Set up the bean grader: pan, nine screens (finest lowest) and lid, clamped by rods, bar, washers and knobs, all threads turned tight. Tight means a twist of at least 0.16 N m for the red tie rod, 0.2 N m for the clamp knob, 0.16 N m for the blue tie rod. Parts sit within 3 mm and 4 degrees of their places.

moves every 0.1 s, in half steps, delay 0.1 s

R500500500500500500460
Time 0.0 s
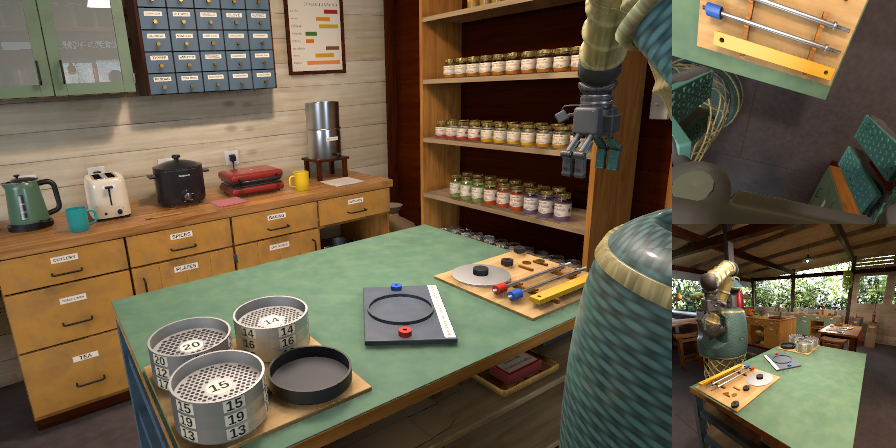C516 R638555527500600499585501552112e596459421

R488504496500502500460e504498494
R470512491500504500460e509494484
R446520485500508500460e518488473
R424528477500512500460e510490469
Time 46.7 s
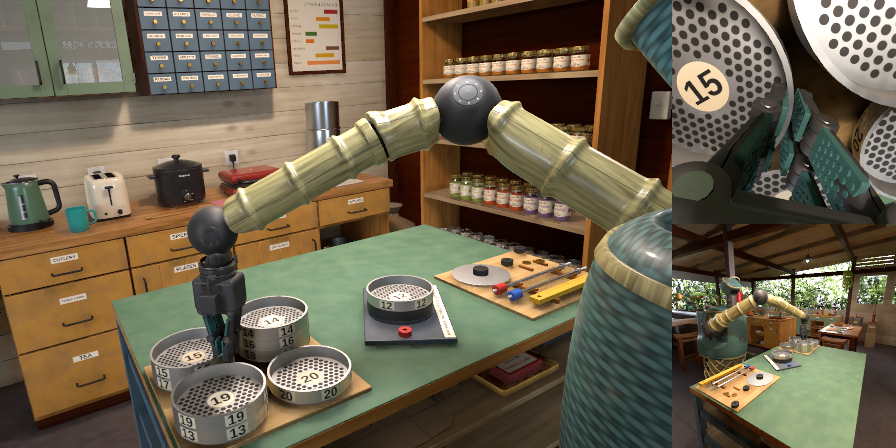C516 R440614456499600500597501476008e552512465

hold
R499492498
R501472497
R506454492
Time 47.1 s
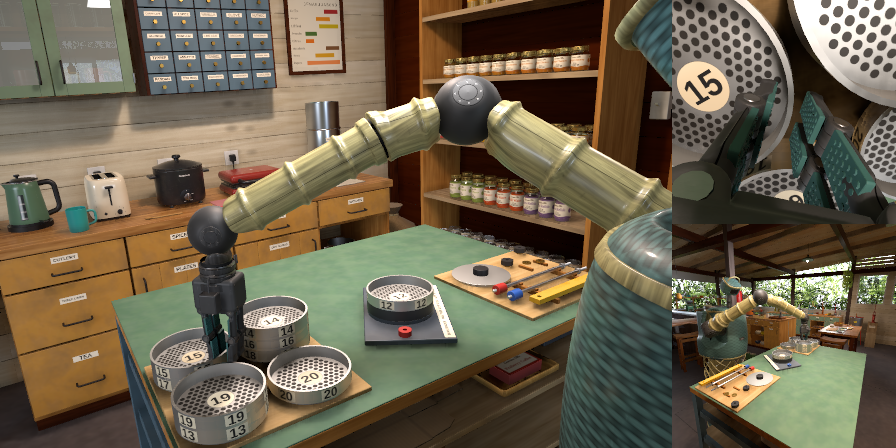C516 R440613456499600500597501476024e552512465

R516446478
R527454457e526460489
R542470431e528454484
R552484412499500498500e526452476
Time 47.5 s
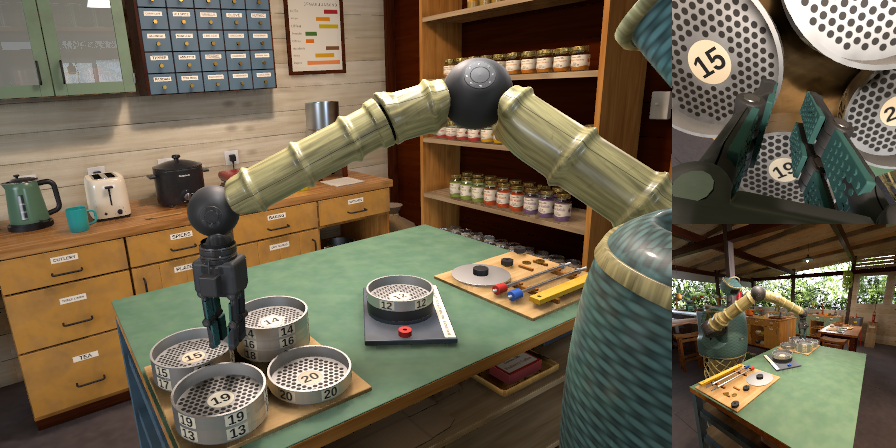C516 R443603451498600501597502476024e556504462

R557490406e524452471
R555494409e524456471
R552498418e518464473
R541506435497500497500
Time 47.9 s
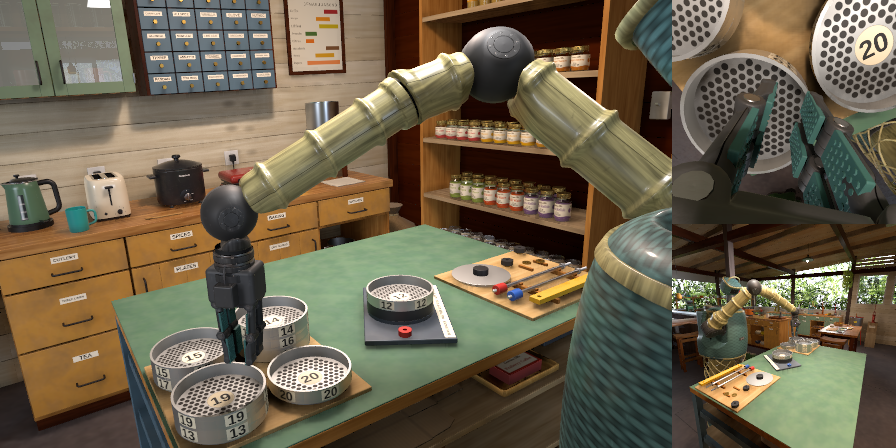C516 R455600431499600501597501476024e562493456

R525522462
R511530482
hold
R499504498500500500500
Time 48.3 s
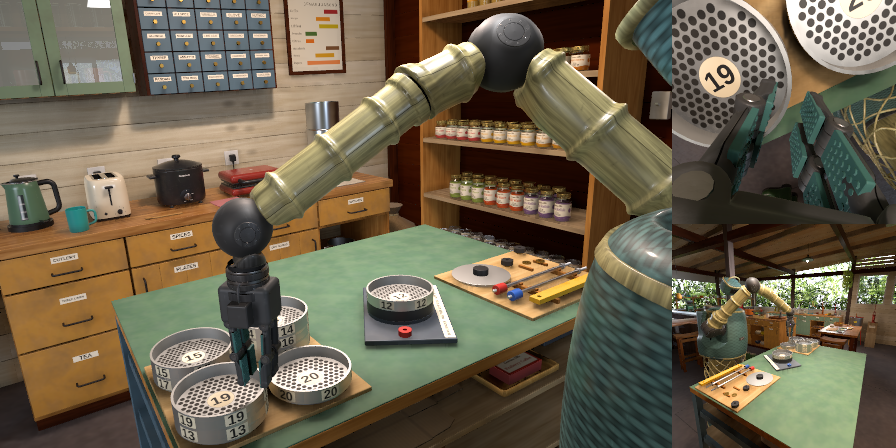C516 R461604422500600500597500476024e563490452

R500500500
hold
R500508500
R500522500
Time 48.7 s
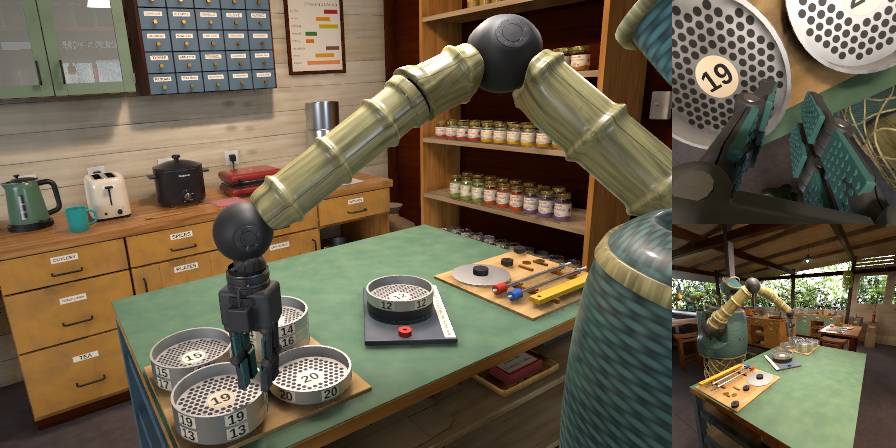C516 R461605421500600500597500476024e562491452

R500536500
R500540500e485518505
R500534500
hold
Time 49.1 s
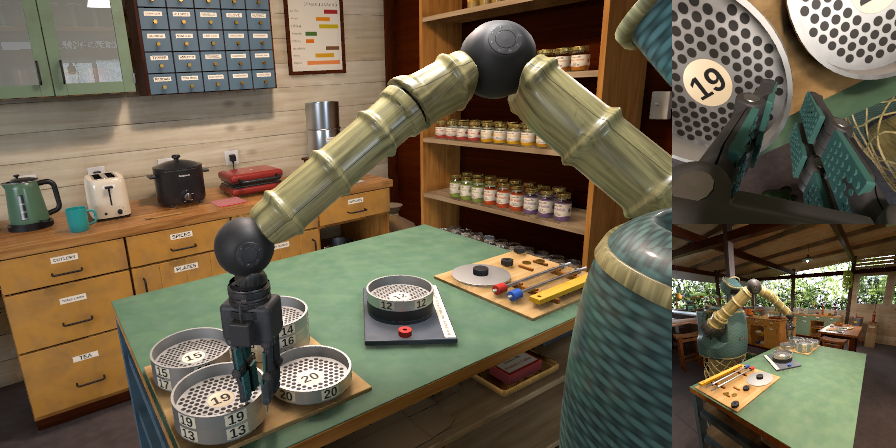C516 R461612421500600500597500476024e560493452

hold
R500500500500500500476
R500500500
hold
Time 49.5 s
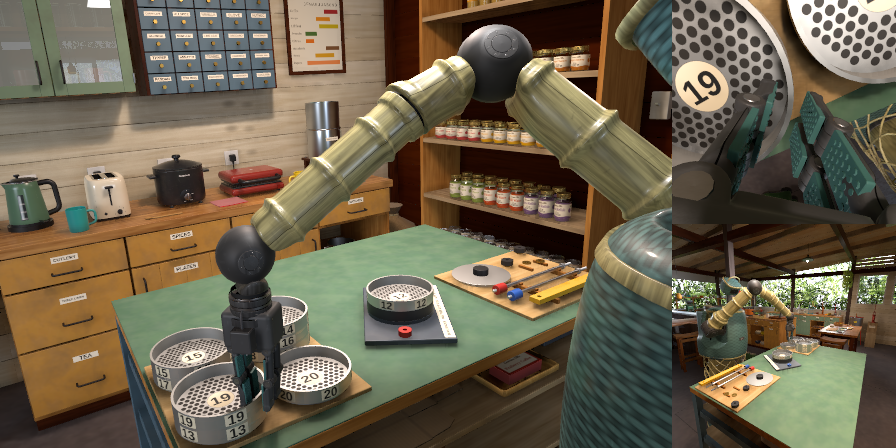C516 R461614422500600500597500476023e559494452

hold
hold
hold
R503478501
R508458504
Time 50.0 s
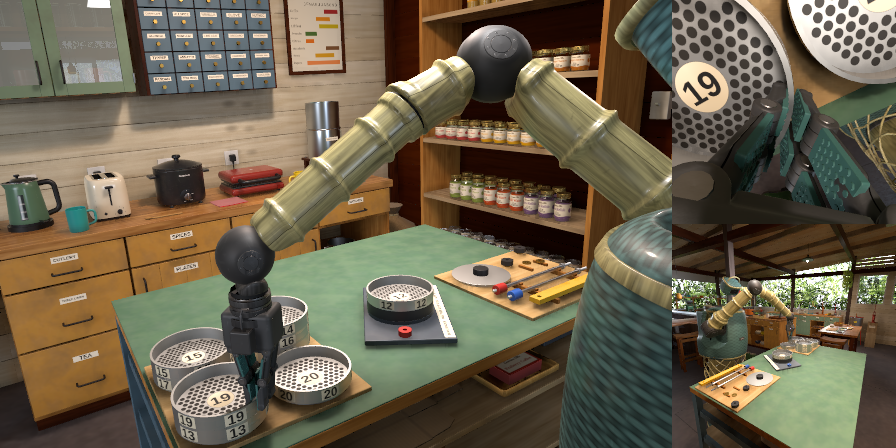C516 R461614422500600500597500476006e559494452

R527452512e538472512
R550458521e555466523
R573474534e568464532
R587488544501500502500e576464535
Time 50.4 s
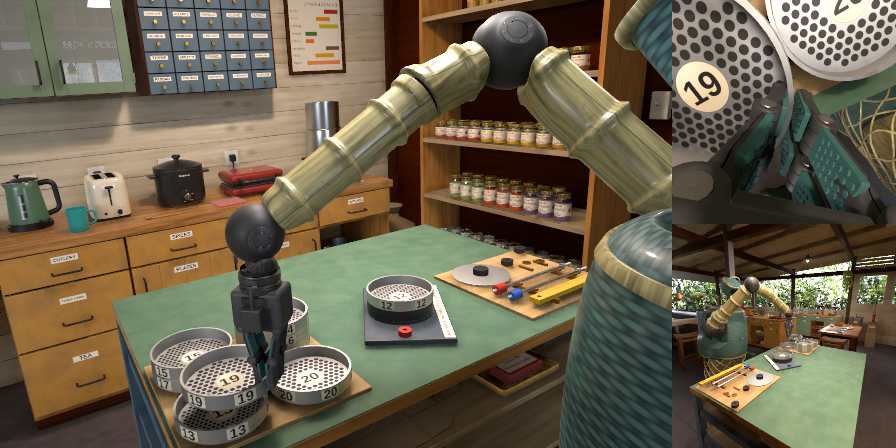C516 R467605424500600500597500476006e567488455

R592496553e579468538
R590500558e577476539
R578508560e568484538
R563516552500500500500e553492532
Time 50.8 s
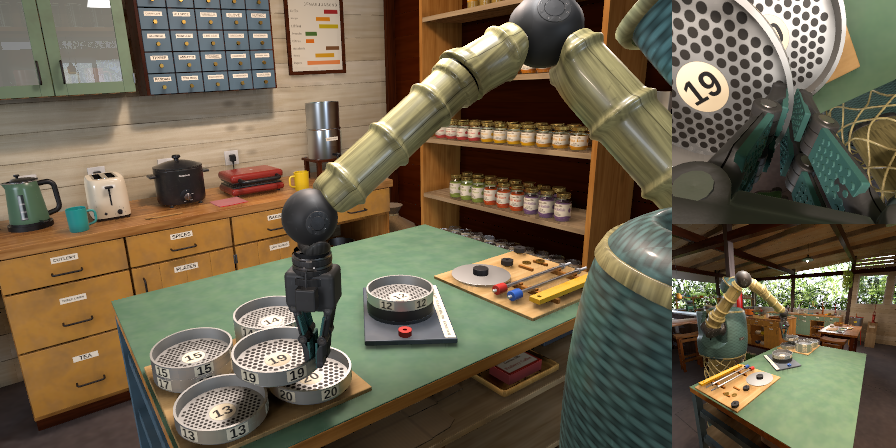C516 R487604435499600500597501476006e584481463

R540526535e526500521
R519532517e503506509
R506522504e494504502
hold
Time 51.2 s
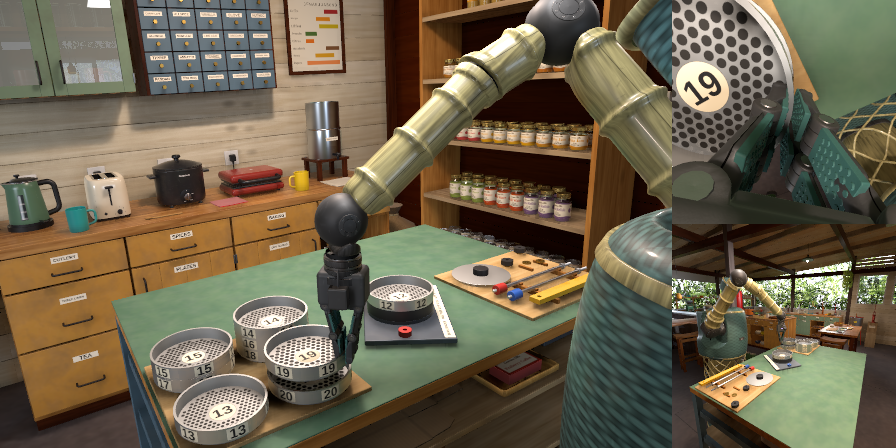C516 R496609443499600500597501476006e591482468

R500498500
R500498500501500502500
hold
hold
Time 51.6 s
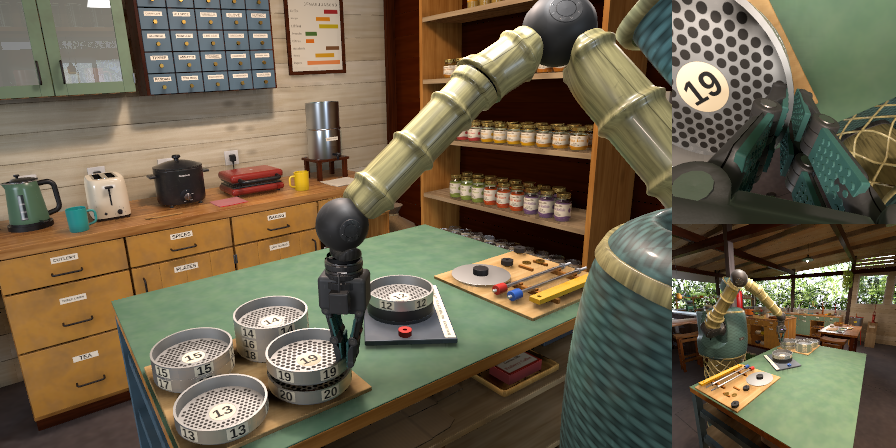C516 R496610443499600500597501476006e590482468

R500502500
R498506501501500502500
R498508501
R500508500
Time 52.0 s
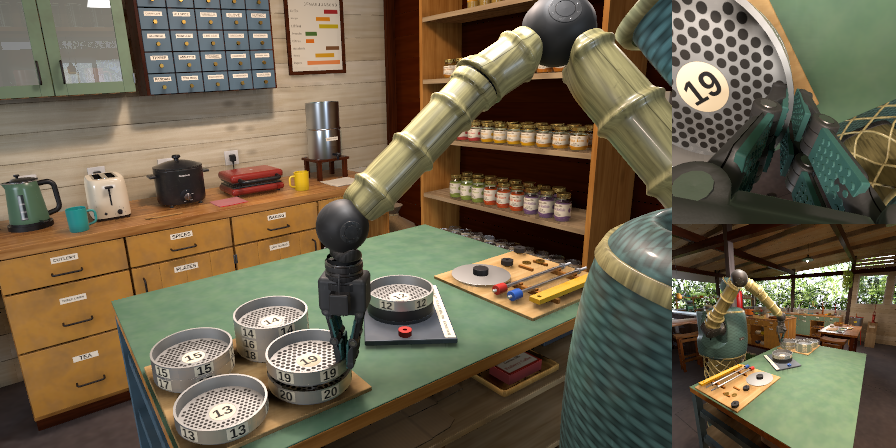C516 R496611443499600500597501476006e590482468

R500508500
R500508500
R500508500
R500506500
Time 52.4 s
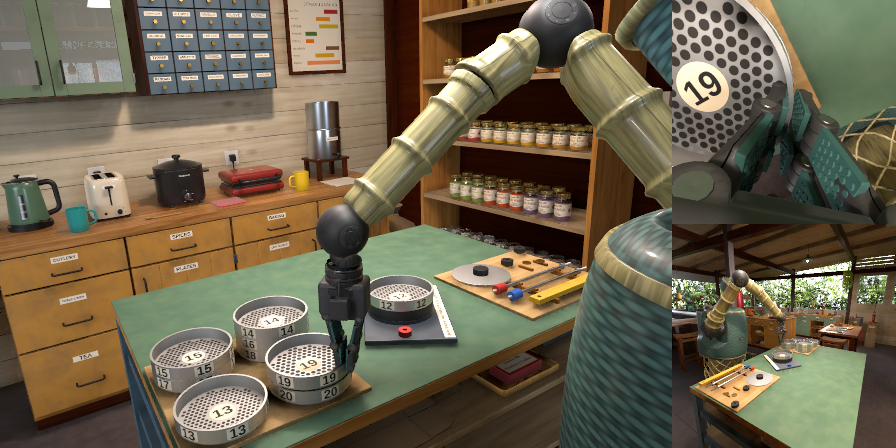C516 R496613443498600500597502476006e589482468

R500498500
hold
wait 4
R500498500500500500518
R500500500
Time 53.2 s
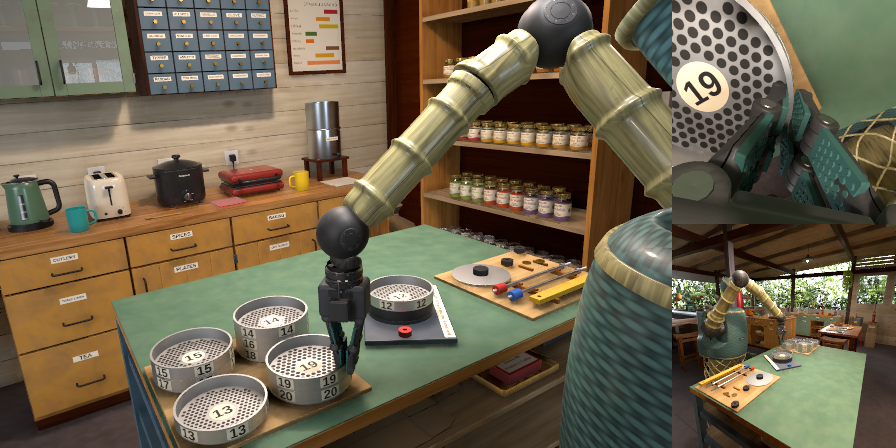C516 R496614443498600500597502476006e588482468

hold
hold
hold
R502488499
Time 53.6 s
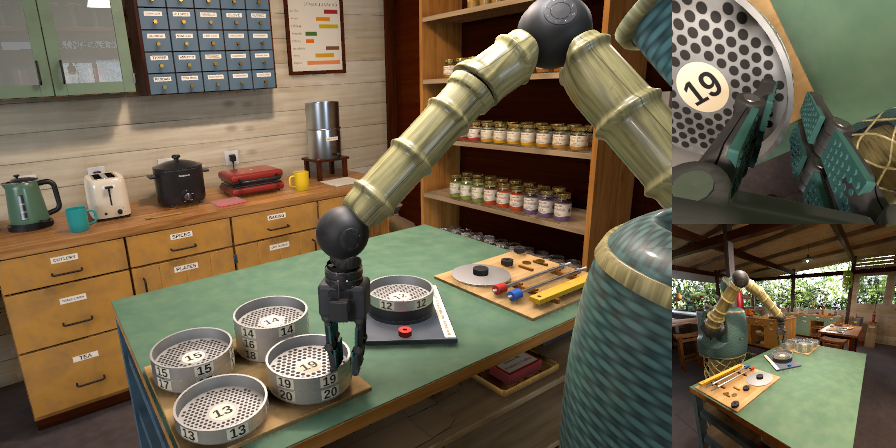C516 R496614443499600500597502476024e588482468

R502470499
R494456496
R483450489e511490494
R464460476e488498489
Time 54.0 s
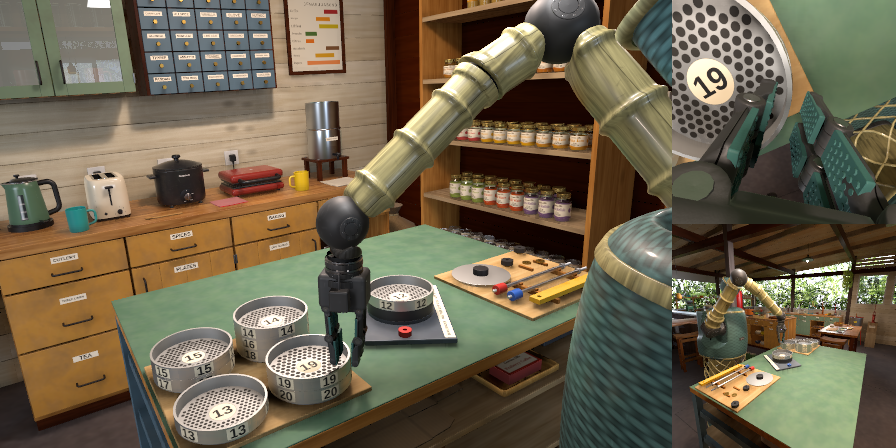C516 R496608443498600500597502476024e591480467

R446482466e459508478
R429500455499500498500e437518471
R421506449e427524466
R419506450e426526464
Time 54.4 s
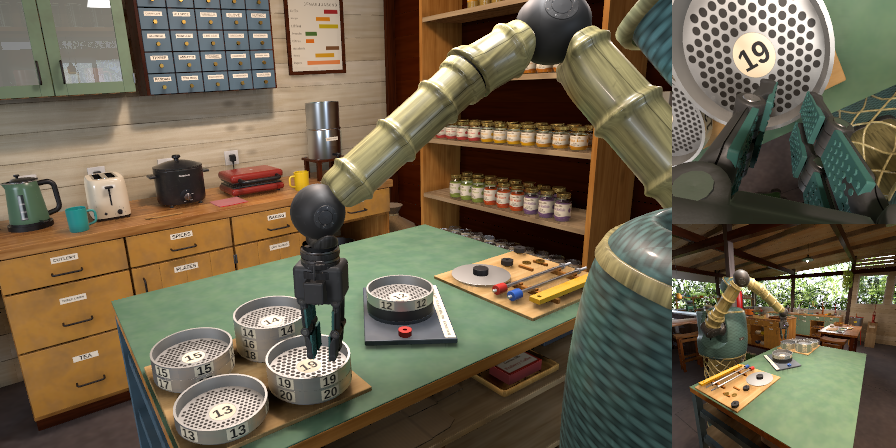C516 R485603436499600500597501476024e583482463

R419506450500500500500e428528463
R427512453e433530466
R437518458e441530472
R456524471
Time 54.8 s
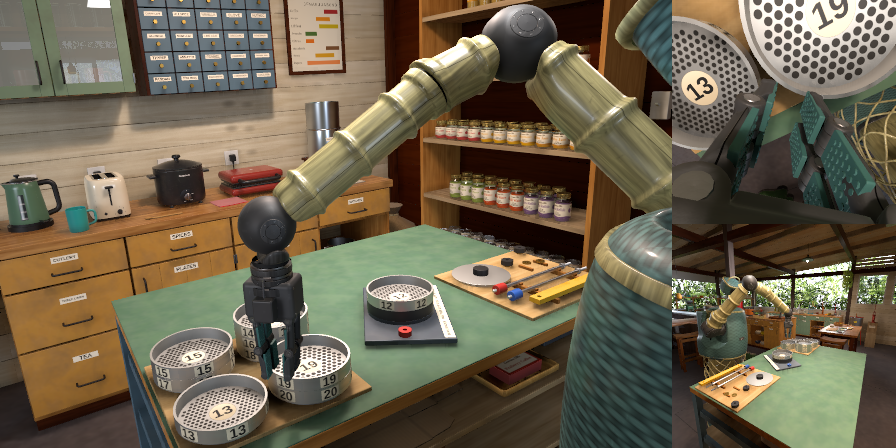C516 R467605426500600500597500476024e567488455

R478530484
R492524494
R498510501
hold
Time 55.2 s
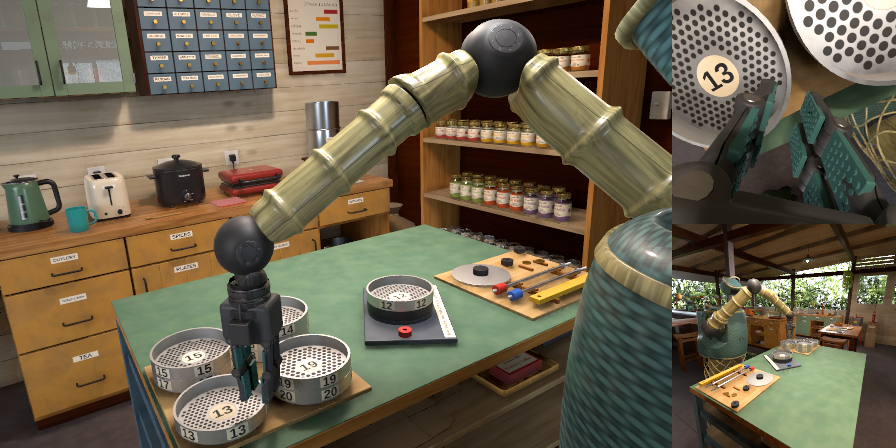C516 R461610421500600500597500476024e560492451

R502500499
hold
hold
R500516500
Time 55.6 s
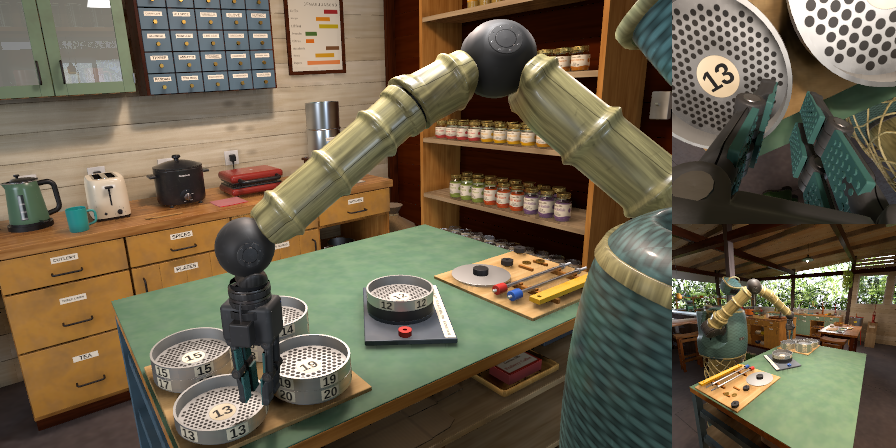C516 R461611421500600500597500476024e560492451

R502534499
R500542500e485520505
R500538500
R502522499
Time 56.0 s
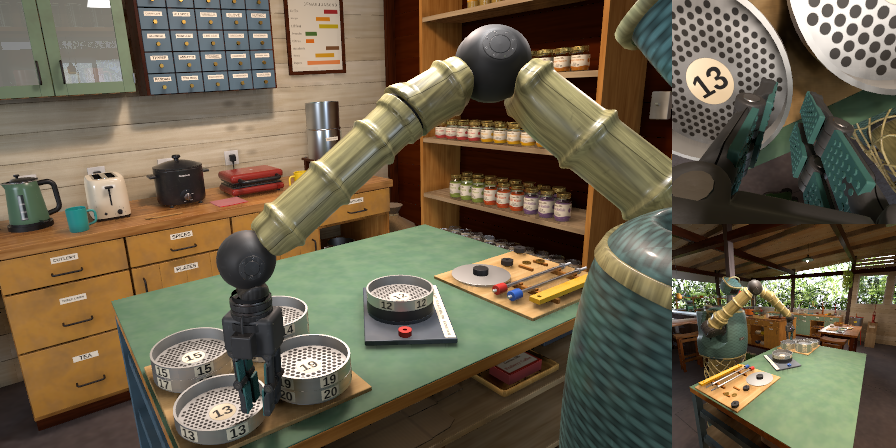C516 R461617421500600500597500476024e558495452

R502506499
hold
R500500500500500500476
hold
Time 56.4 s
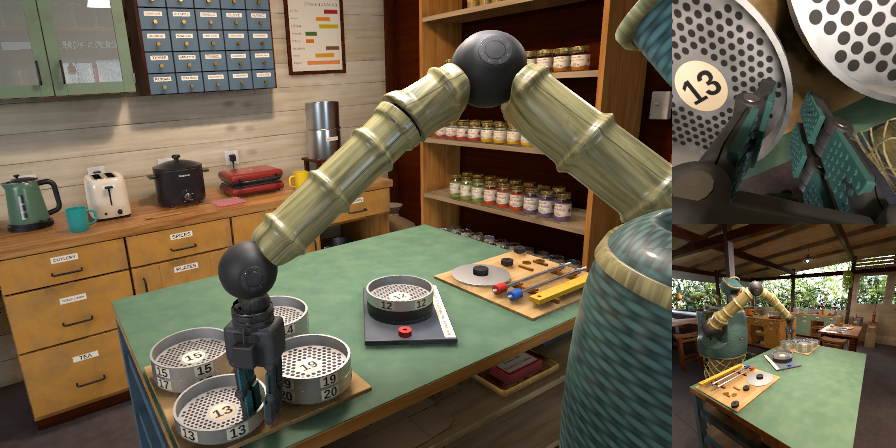C516 R461620421500600500597500476024e557496452

hold
hold
hold
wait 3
R500478500
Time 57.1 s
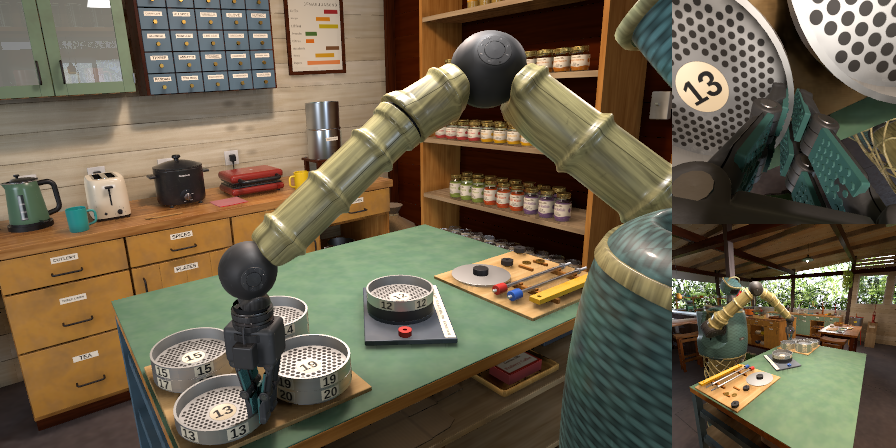C516 R461620421500600500597500476006e557496452

R500454500
R503430503e529474505
R507420508e537470508
R522430528e547468520
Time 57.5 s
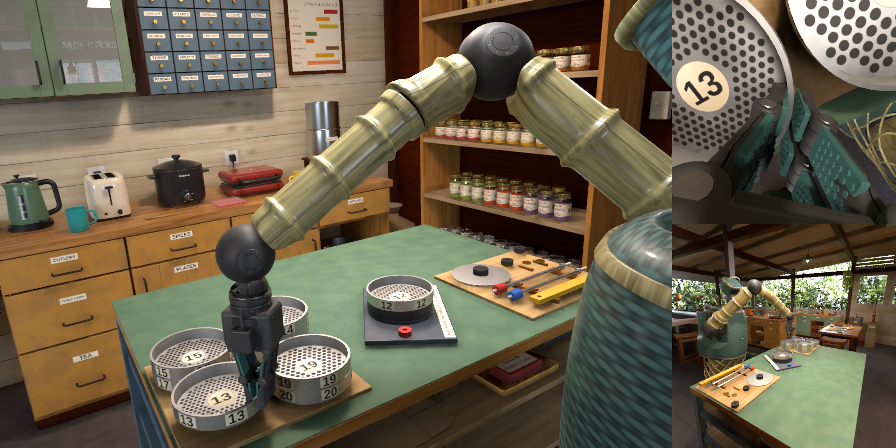C516 R461611422500600500597500476006e560493452

R542450547e557470531
R558466563e567472540
R565474573e573476545
R568480574e575480546
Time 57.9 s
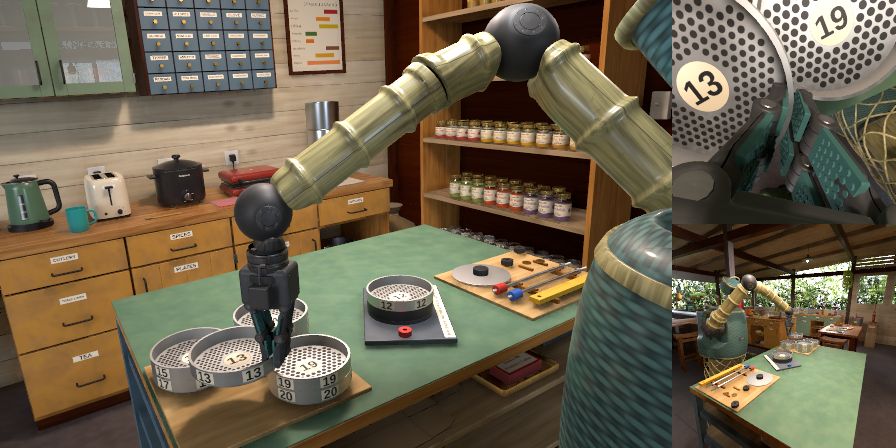C516 R470599431500600500597500476006e573486458

R568482574e574482544
R568484574e576484542
R570484575e578486541
R570488575e579490538
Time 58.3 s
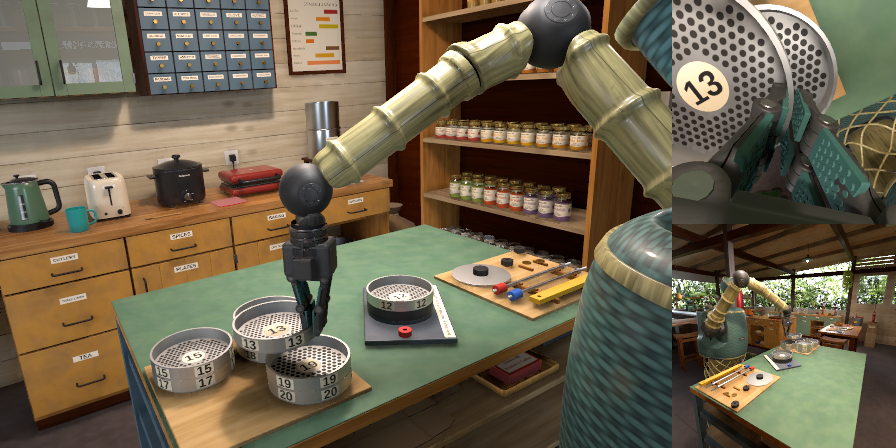C516 R485595447499600500597500476006e589482468

R570490575501500502500e579492538
R570492573e578496536
R570492573e577498533
R572496573e576502531
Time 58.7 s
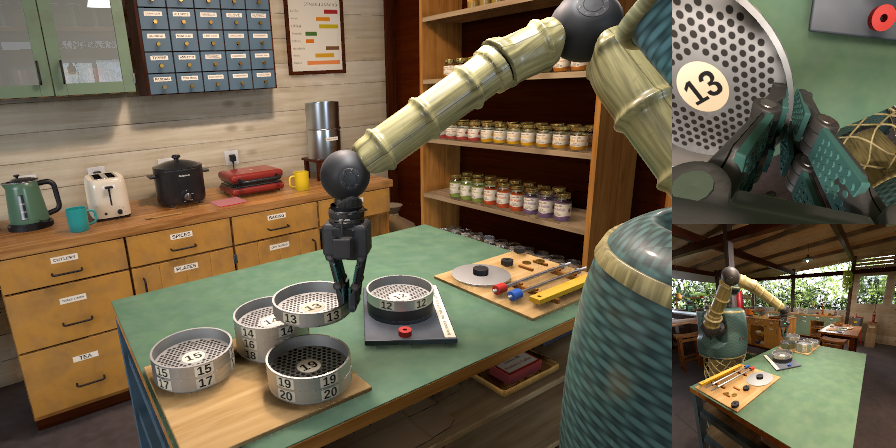C516 R501593464499600500597501476006e607480477

R572498573e578504530
R572500574e577508528
R570500573e577510526
R572504573e577512526
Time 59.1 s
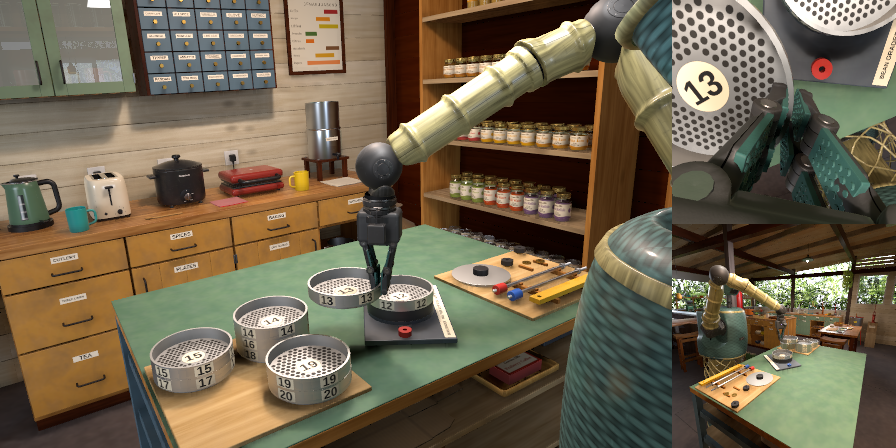C516 R517593480499600500597501476006e624482484

R572506573e576514524
R572506573e576518523
R571510571e572520519
R565514564503500501500e563520516
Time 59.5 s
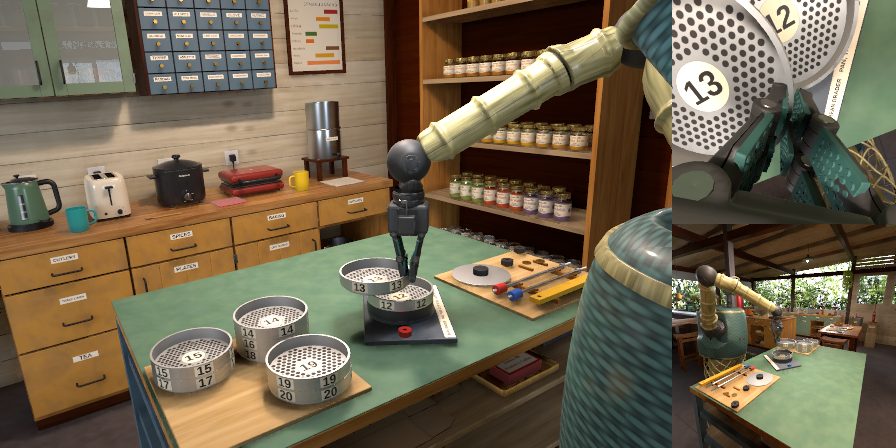C516 R533595496499600499597501476006e642485490

R554518553e551518514
R535526534e528516514
R514532516e504514511
R502522506
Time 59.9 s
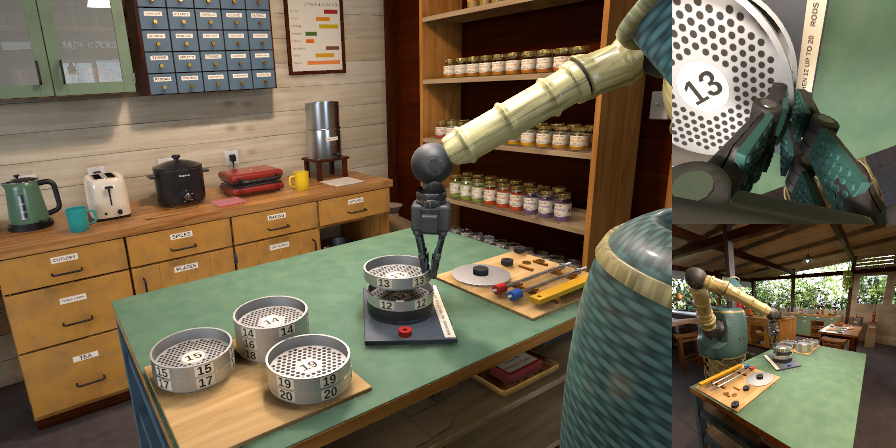C516 R545599507498600500597502476006e653490493

hold
hold
hold
hold
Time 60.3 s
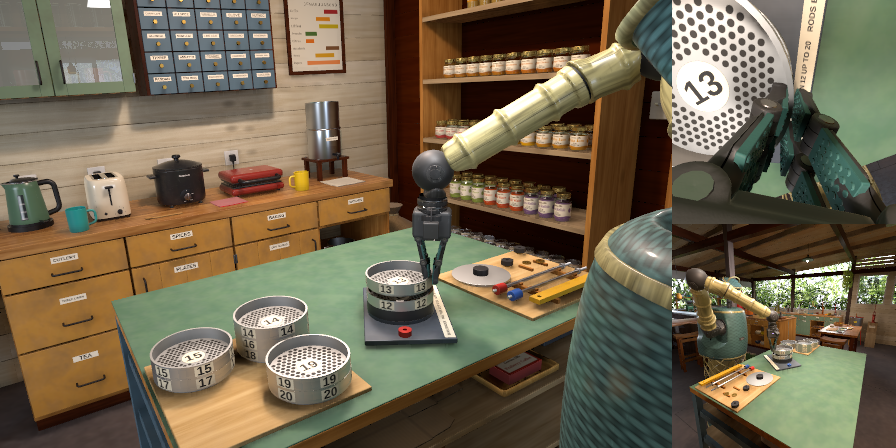C516 R545602508499600500597502476006e652491494

hold
hold
hold
R499502498
R499504498
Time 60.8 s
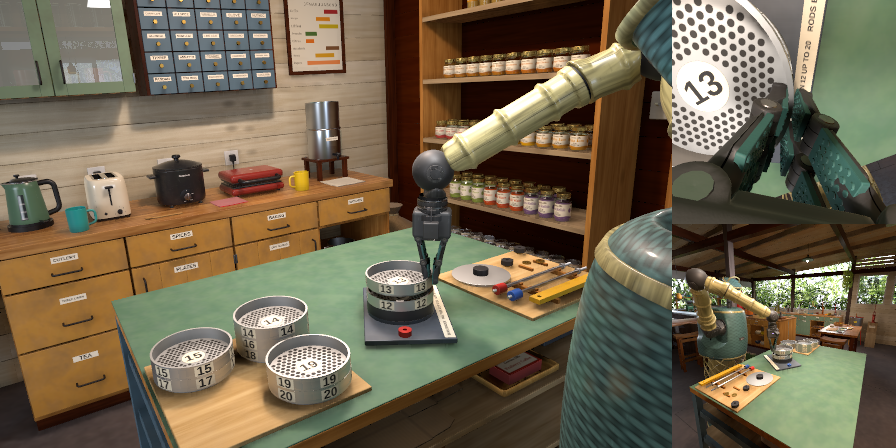C516 R545602508498600500597502476006e652491494

R499506498
R500508500
R500508500
R500508500
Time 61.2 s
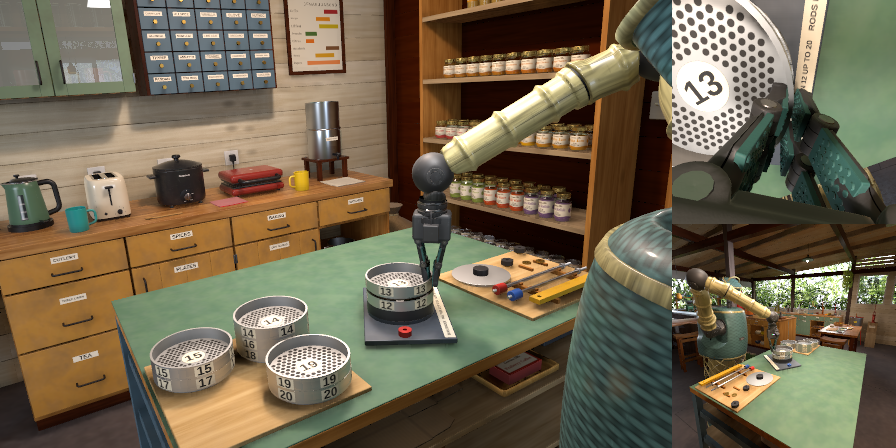C516 R545604508498600500597502476006e652491494

R499508498
R499508498
R500506500
R500498500500500500500
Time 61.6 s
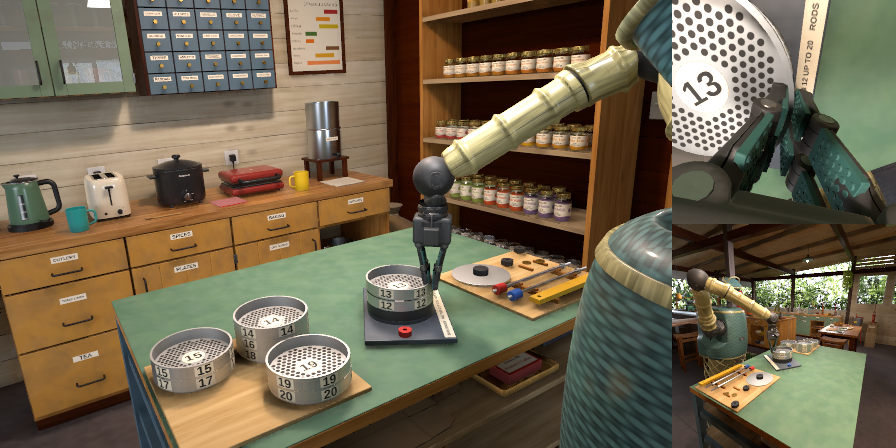C516 R545606508498600500597502476006e651491495

hold
hold
hold
hold
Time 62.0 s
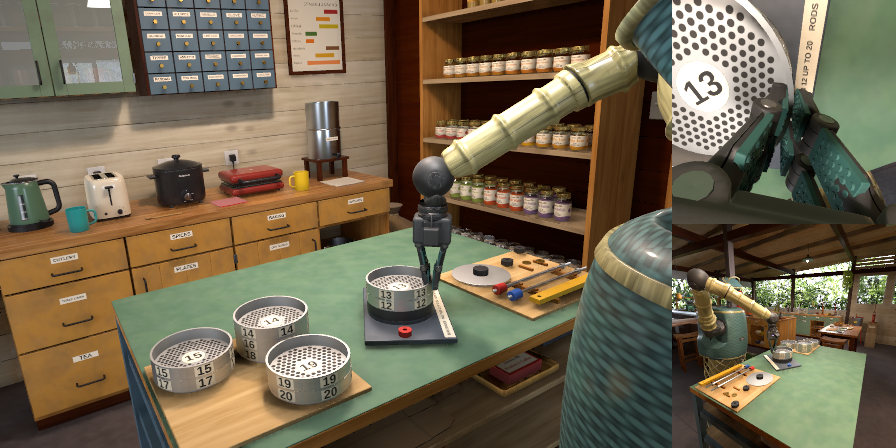C516 R545606508498600500597502476006e651491495

hold
R499500498500500500518
hold
hold
hold
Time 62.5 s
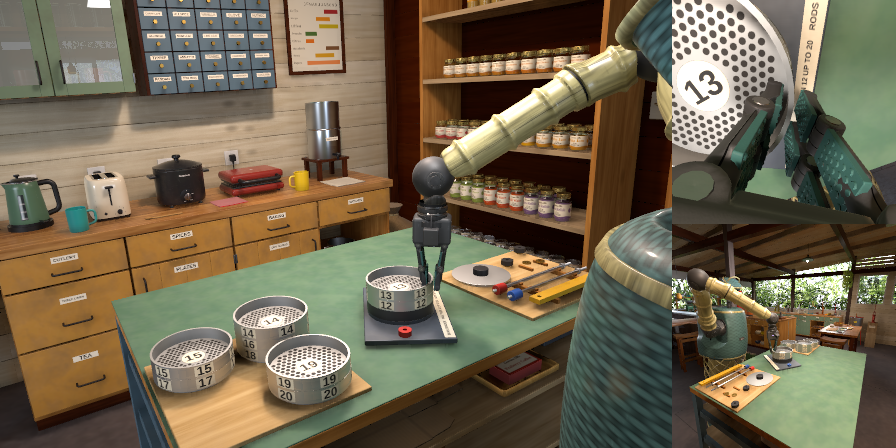C516 R545606508498600500597502476023e651491495

R500498500
R500480500
R497460499
R485448493e501484485
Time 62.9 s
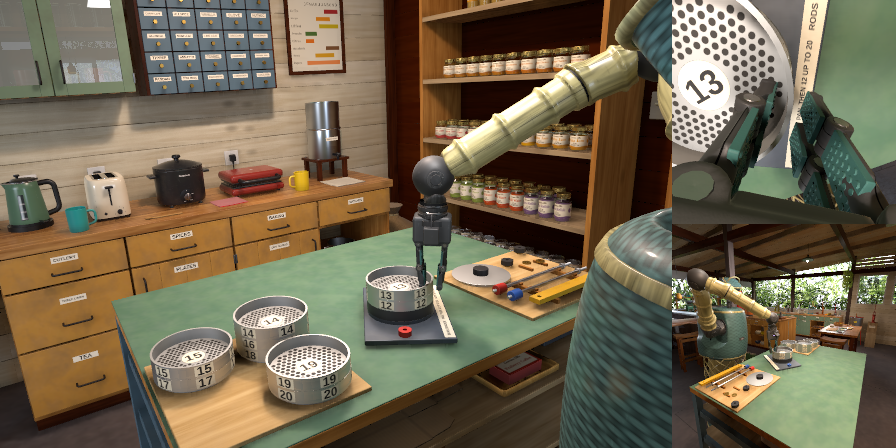C516 R545604508498600500597502476024e651491494

R467448484e483484487
R438464473e449484488
R415486462e418488490
R401498458499500498500e402494492
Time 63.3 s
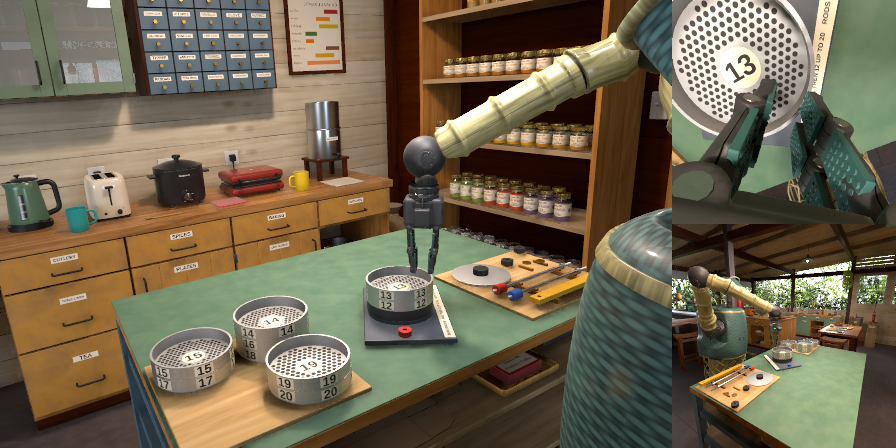C516 R538594505498600500597502476024e647487491

R400500456e399498490
R400500456e402500487
R400498454e406504484
R400500454e407508481
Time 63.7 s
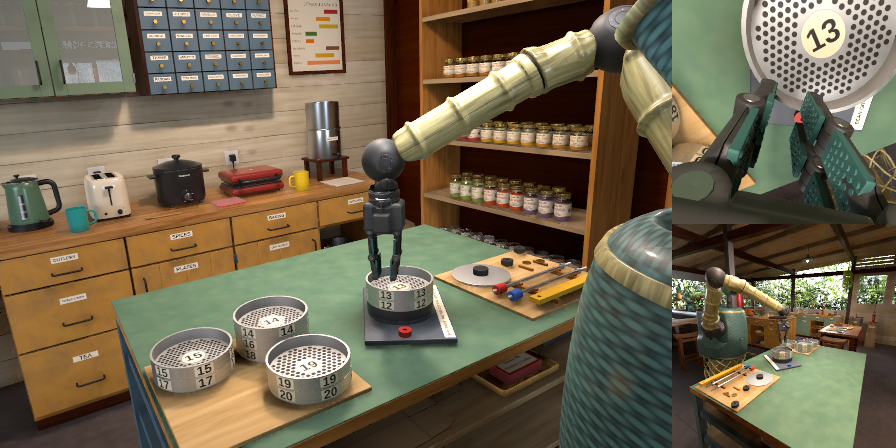C516 R516593496500600500597500476024e625486489

R400500456e408510479
R400500456500498500500e408512479
R402498456e409516476
R407502458e416518476
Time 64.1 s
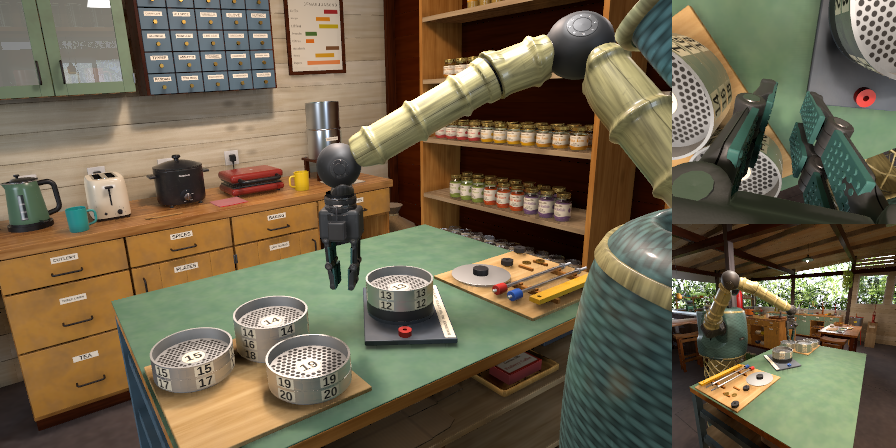C516 R494593486500600500597500477024e604488484

R417508463e426520477
R443520475e444520485
R470532487e467518497
R490524497
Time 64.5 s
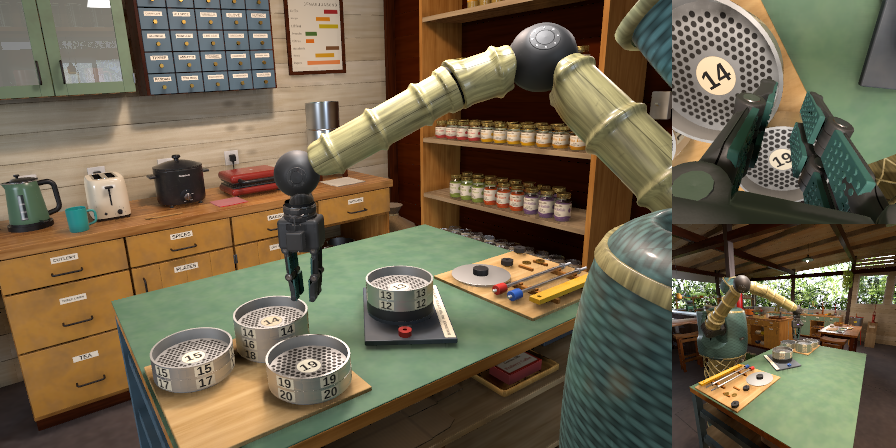C516 R476595478501600500597499477024e587493479

hold
hold
hold
hold
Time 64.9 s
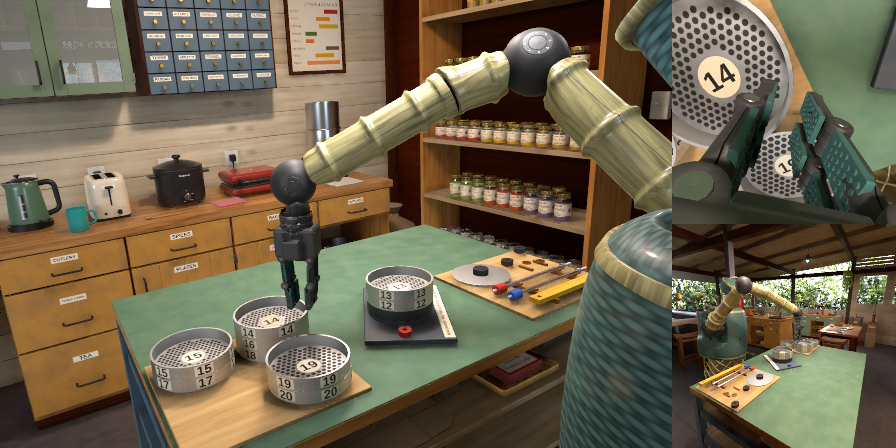C516 R475598478500600500597500477024e585494480

R500500500
hold
R502500499
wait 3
R500518500
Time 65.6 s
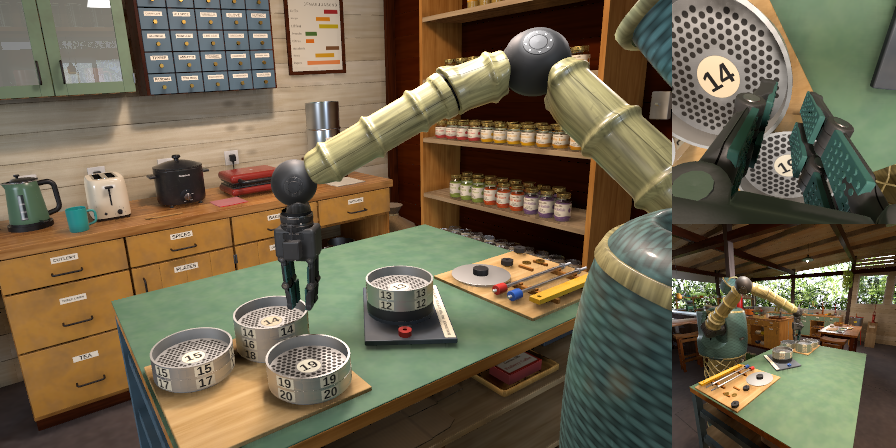C516 R475599478500600500597500477024e586494480

R500534500
R500542500
R500536500e490514508
R501522497e494512508
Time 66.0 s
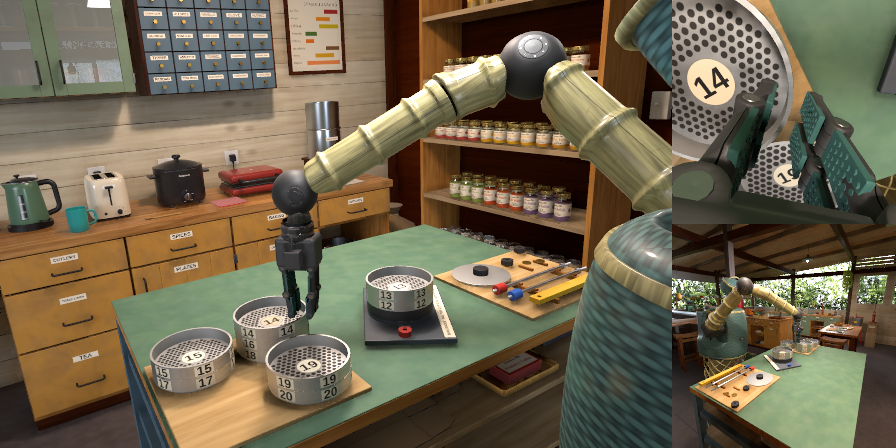C516 R475605478500600500597500477024e584496480

hold
hold
R500498500500500500476
R500500500
